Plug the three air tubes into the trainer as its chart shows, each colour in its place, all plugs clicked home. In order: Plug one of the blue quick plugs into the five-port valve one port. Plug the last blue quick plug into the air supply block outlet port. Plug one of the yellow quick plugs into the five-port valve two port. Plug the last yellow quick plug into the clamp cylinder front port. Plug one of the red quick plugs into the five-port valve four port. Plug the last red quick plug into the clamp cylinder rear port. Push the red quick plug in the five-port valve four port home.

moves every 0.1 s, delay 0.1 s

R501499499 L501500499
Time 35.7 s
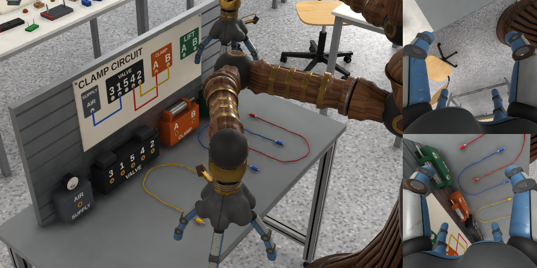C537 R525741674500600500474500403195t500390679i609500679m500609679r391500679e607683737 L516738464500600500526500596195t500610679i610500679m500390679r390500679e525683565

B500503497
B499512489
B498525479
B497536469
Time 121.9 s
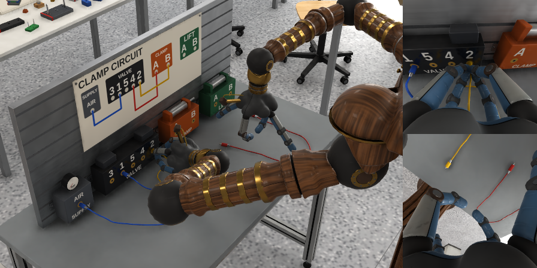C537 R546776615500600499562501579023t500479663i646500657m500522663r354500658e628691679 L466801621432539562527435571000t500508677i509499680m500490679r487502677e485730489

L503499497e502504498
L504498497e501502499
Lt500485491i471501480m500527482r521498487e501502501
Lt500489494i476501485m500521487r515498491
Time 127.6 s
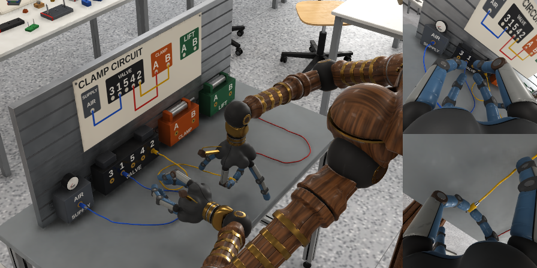C537 R529805592500600503552497585008t500487662i626500671m500514661r377500674e611741655 L473781559422505563507402516030t500525679i524500679m500475679r475500679e508739420

R496485510511474496500i491500504e476468501
R497491510511473497500i493500503r503500501e480471500
R498493511512472498500e483473501
R498494511512473499500e486475501
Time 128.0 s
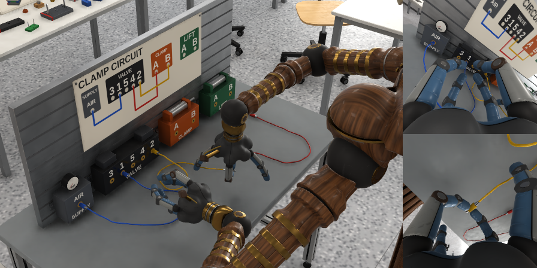C537 R527799597500597523508477597008t500487662i616500676m500514661r383500677e599724657 L473781559422505563507402516030t500525679i524500679m500475679r475500679e508739420

R498494510512473500500e490475503
R498495510512473502500e494474505
R498496511511473503500
R499495511510473504500
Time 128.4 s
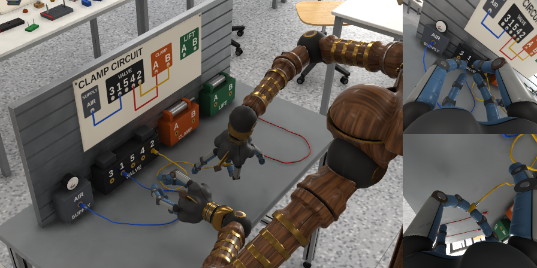C537 R525797602487592536474462589008t500487662i616500676m500514661r384500677e596716658 L473781559422505563507402516030t500525679i524500679m500475679r475500679e508739420

R499495512510473506500e508477512
R499495512510473507500e511475514
R499495512509473508500e516476516
R499494512508473509500e523476520
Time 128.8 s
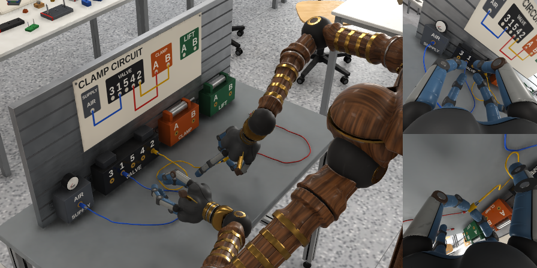C537 R523795608460583539443444560008t500487662i616500676m500514661r384500677e601703665 L473781559422505563507402516030t500525679i524500679m500475679r475500679e508739420

R499493513507473509500e529476522
R499491514506472510500e536476523 L506499507502502497500
R499490514504472511500e542480522 L516500519507505492500
R499491514503473511500e547484522 L525501532512507487500
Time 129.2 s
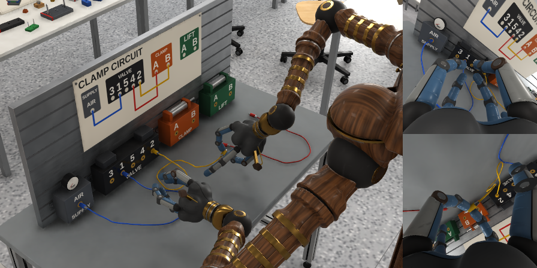C537 R521791613435572524433430527008t500487662i616500676m500514661r384500677e616692674 L476781563425506566502401511030t500525679i524500679m500475679r475500679e508741421

R499492515502473512500 L532502540515509483500
R498493515500472512500 L534502543516511481500
R498495514499472512500 L534503544517511481500
R498496514498474512500e554513511 L533503542517511482500
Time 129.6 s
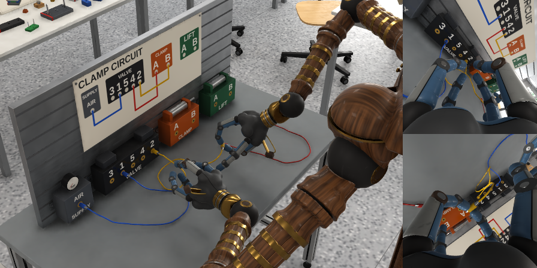C537 R519788617420561499439420501008t500487662i616500676m500514661r383500677e633689681 L488782580436508576478403492030t500525679i524500679m500475679r475500679e509748427

R498498514497475511500e551524507 L532503539515511483500
R497498513497476510500e547539502 L530502537514510484500
R496498513496477510500 L529502536514510484500
R496498513495478509500 L527503534514510485500
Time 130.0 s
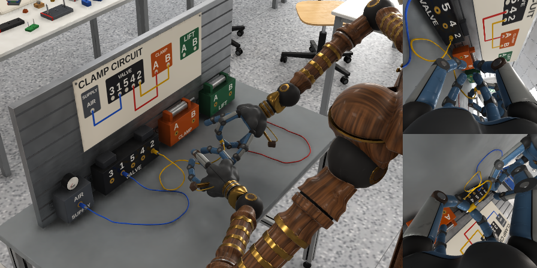C537 R517787621418548467456412483008t500487662i616500676m500514661r383500677e654698684 L502784598449504586452416475030t500525679i524500679m500475679r475500679e513759436

R496498513495479508500 L525503531512509486500
R495497512494479508500 L521502525510507489500
R495496511493479508500 L516501519508505491500
R495497510494481507500 L510501511505504494500
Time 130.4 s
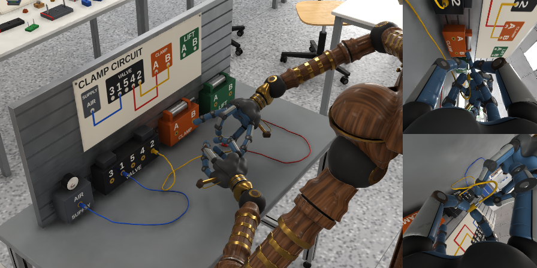C537 R516786626429535438473406478008t500487662i616500676m500514661r383500677e662718680 L512785611459497591434432469030t500525679i524500679m500475679r475500679e520770445

R495497508495484506500
R496497504496490504500 L501499499
R498498500498496502500 Lm499500501
hold
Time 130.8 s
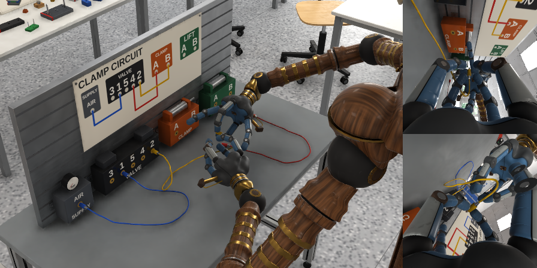C537 R515785629441526423484403480008t500487662i616500676m500514661r383500677e654728676 L514785613462496592431435469030t500525679i524500679m500475679r475500679e522772447

hold
hold
R500499500
hold
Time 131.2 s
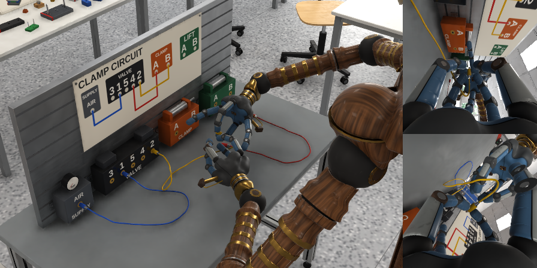C537 R515785628442525423485403480008t500487662i616500676m500514661r383500677e654728676 L514785613462496592431435469030t500525679i524500679m500475679r475500679e522772447

hold
hold
hold
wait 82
Rt500504498m499493496r501500500
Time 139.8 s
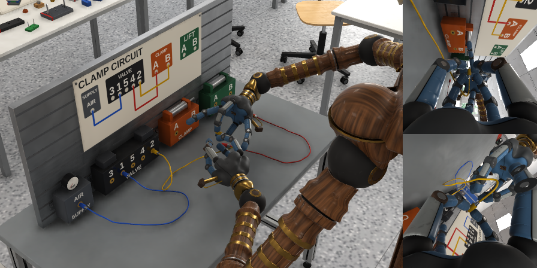C537 R515785629441525423485403480008t500487662i616500676m500514661r383500677e654728676 L514785613462496592431435469030t500525679i524500679m500475679r475500679e522772447

hold
hold
hold
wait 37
Rt500504497m501493495
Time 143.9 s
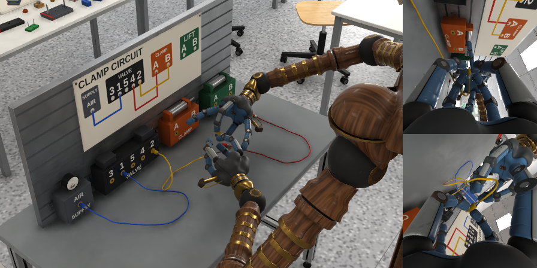C537 R515785629441525423485403480008t500487662i616500676m500514662r385500677e654728676 L514785613462496592431435469030t500525679i524500679m500475679r475500679e522772447

hold
hold
hold
hold
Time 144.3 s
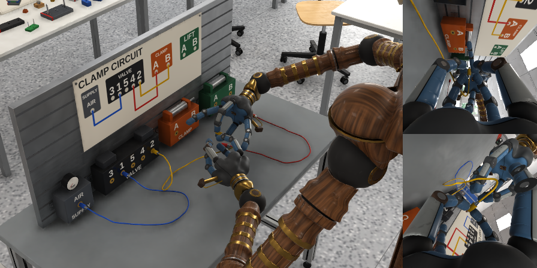C537 R515785629441525423485403480007t500487662i616500676m501514662r385500677e654728676 L514785613462496592431435469030t500525679i524500679m500475679r475500679e522772447

L506499509
L512499519501499501500e509513521
L514499521e511514523
L513499517m500500499e508511519
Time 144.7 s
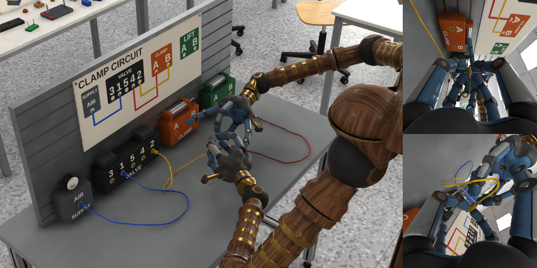C537 R515785629441525423485403480007t500487662i616500676m501514662r385500677e654728676 L517785619461495592431435468030t500525679i524500679m500475679r475500679e523774451

L510499513
L509498509
L505498504m501499500
hold
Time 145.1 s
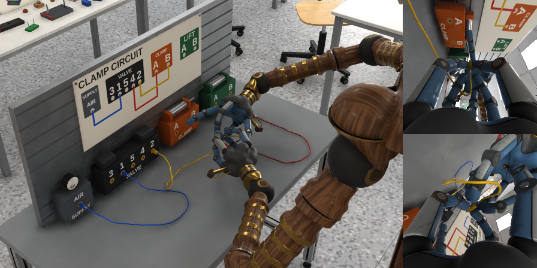C537 R515785629441525423485403480007t500487662i616500676m501514662r385500677e654728676 L521785624461495592432435468030t500525679i524500679m500476679r475500679e526778458

hold
Lm499500500
Lm499500500
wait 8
Rm499493495
hold
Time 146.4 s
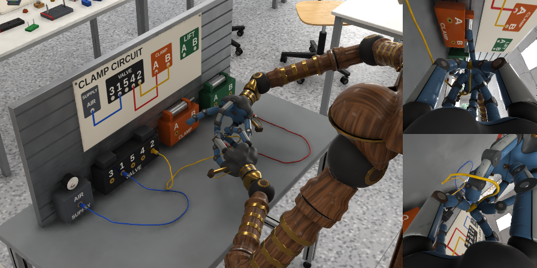C537 R515785629441525423485403480007t500487662i616500676m501514662r385500677e654728676 L521785624461495592432435468030t500525679i524500679m500475679r475500679e526778458

hold
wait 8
Lt500498500i498500500m500501500r501500500
Lt500494500i494500500m500505500r505500500
hold
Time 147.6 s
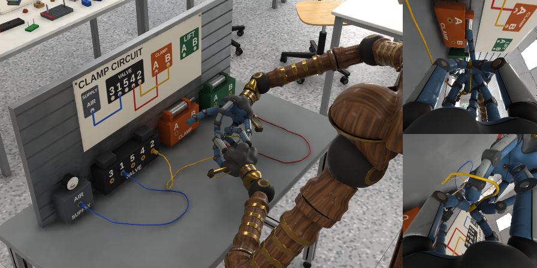C537 R515785629441525423485403480007t500487662i616500676m500514662r385500677e654728676 L521785624461495592432435468029t500524679i524500679m500475679r476500679e526778458

Lt500494500i494500500m500505500r506500500
Lt500494500i494500500m500505500r506500500
Lt500494500i494500500m500505500r506500500
Lt500494499i493500499m500505500r506500499
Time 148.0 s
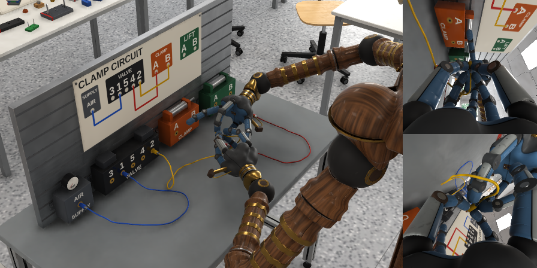C537 R515785629441525423485403480007t500487662i616500676m500514662r385500677e654728676 L521785624461495592432435468015t500516679i517500680m500481679r482500679e526778458

Lt500494499i493500499m500506500r506500499
Lt500499499i494500499m500506499r501500499
Lt500498499i497500499m500503499r503500499
Lt500489494i485500491m500514492r515500492
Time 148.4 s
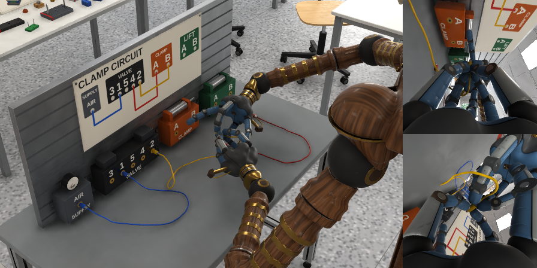C537 R515785629441525423485403480007t500487662i616500676m500514662r385500677e654728676 L521785624461495592432435468008t500513680i512500680m500486680r485500680e526778458

Lt500483491i477500485m500522486r524500486
Lt500484491
hold
Li480500486m498521486r522499486
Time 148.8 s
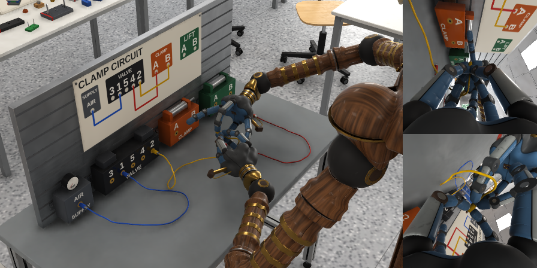C537 R515785629441525423485403480007t500487662i616500676m500514661r385500677e654728676 L521785624461495592432435467000t500508677i508500678m502488678r488501679e526778458

Lt500487492i479500486m498522486r523499485
Lt500486491i478500485m498523485r524499484
Li477500484m498524484r525499484
Lt500485490i476501483m498525483r526499482
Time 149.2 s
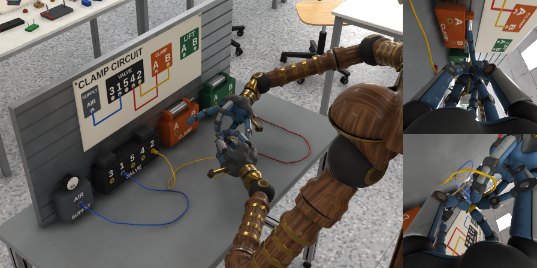C537 R515785629441525423485403480007t500487662i616500676m500514661r385500677e654728676 L521785624460495592432435467000t500508677i508500678m502488678r488501678e526778458

Lt500484489i475501482m498526482r527499481
hold
Lt500483489i474500481m498527481r528499480
Rt500503498m499495497
Rt500501499m500499499
Rt500499500m500501500
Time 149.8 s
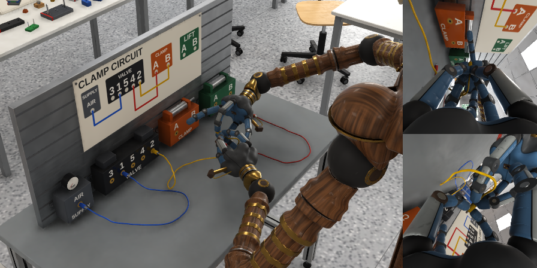C537 R515785629441525423485403480008t500487662i616500676m500514662r385500677e654728676 L521785624460495592432435467000t500507677i507499677m502488678r488501678e526778458

Rt500498500m500501500
Rt500498500m500502500
Rt500497500m500503500
Rt500494500i509500496m500506500r491500496 Lt500486491i478501485m498523484r524499484
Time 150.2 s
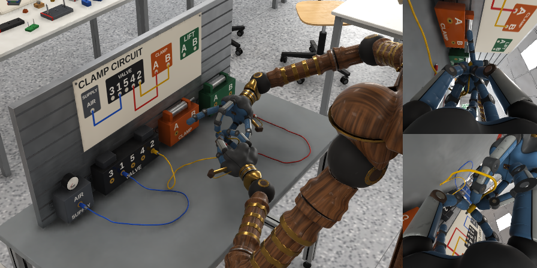C537 R515785629441525423485403480012t500484662i616500676m500516662r385500677e654728676 L521785624461495592432435467000t500507677i507499677m502488678r488501678e526778458

Rt500494501i519500490m500505501r484500491 Lt500488492i481501487m498521486r521499486
Rt500496501i520500488r483500491 Lt500489493i482501488m498519487r520499487
Ri516500489r484500490 Lt500488492i481501487m498521486r522498486
R503498502i512500490r487500491 Lt500489493i482501488m498519487r520498487
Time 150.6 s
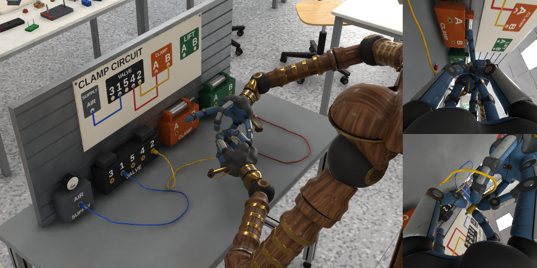C537 R515785629441525423485403480023t500478663i634500667m500521662r368500668e654728676 L521785624461495592432435468000t500507677i507499677m502488678r488502678e526778458

R511495512i509500493r489500491
R520491524r492500494
R527487534501500500500i503500498r495500496 Lm498519488
R532482540502500499500i501500499 L501499500499500501500
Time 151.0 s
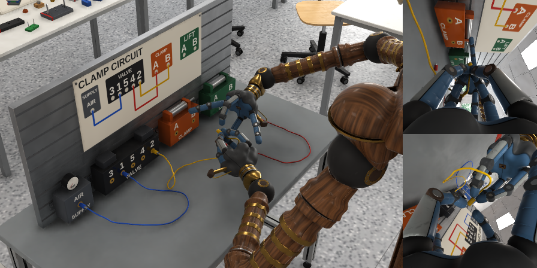C537 R523781639441526423484403479023t500478663i645500658m500521662r355500658e661725678 L521785624461495592432435468000t500507677i507499677m502488678r488501678e526778458

R534474541506499495500 L500500505493499506500
R534467539511499492500e522450513 L499501510487497511500
R533462536515499489500e525451509 L498502514483497516500
R532460532516499488500e524458505 L498503517480496518500t500487491i480501486m498522485r523499485
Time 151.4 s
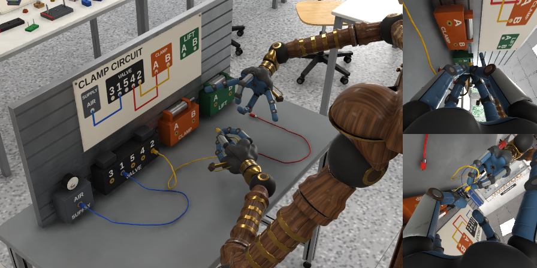C537 R536771655444540427476408468023t500478663i646500658m500521662r354500658e670711682 L521785628459503591441423475000t500507677i507499677m502488678r488501678e522776462

R526465526514500489500e514457504 L498503518478496519500t500485490i477501484m498525483r526499483
R519474519511500491500e505459503 L499503518478496519500t500483489i474501482m498527481r528498481
R510486509506499495500e497476502 L498503518479496519500t500486491i478501485m498523484r524498484
L499503518478496519500t500485490i476501483m498526483r527498482
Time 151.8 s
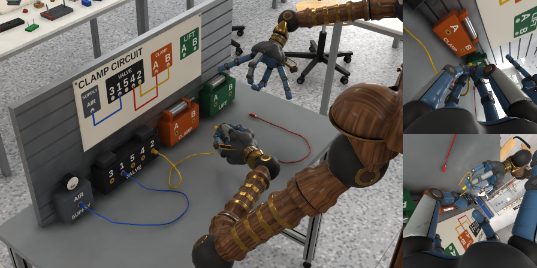C537 R547758666451561437463420452023t500478663i646500657m500521662r354500658e679689683 L519788637449519584471404505000t500507677i507499677m502488678r488501678e509766485

R500499498 L499503518478495519500t500484489i475501481m498527481r528499480
L499503518479495519500
L499503518479496519500
L499503517478496519500
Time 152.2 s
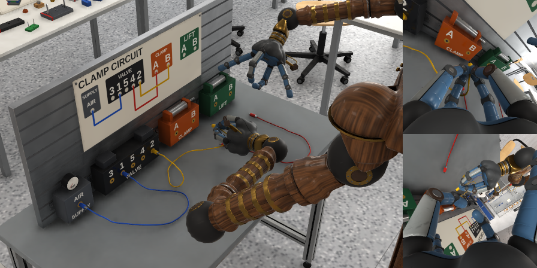C537 R547759666452561437463420452023t500478663i646500657m500521662r354500658e679689683 L518790646437528573499406535000t500507677i507499677m502488678r489502678e507759507

L499504517479496519500
L498506518480496519500r528498481
L496511519481496517500
L494517518484497514500
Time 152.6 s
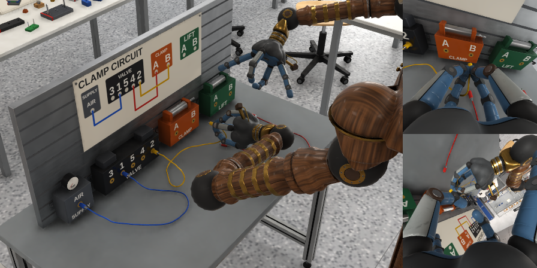C537 R547758666452561437463420452023t500478663i646500657m500521662r354500658e679689683 L517793653426529561518422560000t500507677i507499677m502488678r489502678e510753523

L491523513491498508500
L490524508497499502500
L493515502
hold
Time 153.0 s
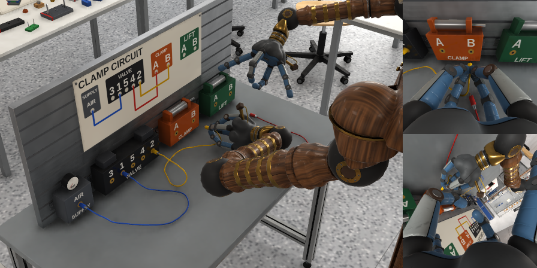C537 R547758666452561437463420452023t500478663i646500657m500521662r354500658e679689683 L513803659421528555524432570000t500507677i507499677m502488678r489502678e516752535

L500500498t500487491i478501485m498523484r524498484
R500499499 L500499499500501500500t500489493i482501489m498519488r520498488
hold
Li482501488r521498487
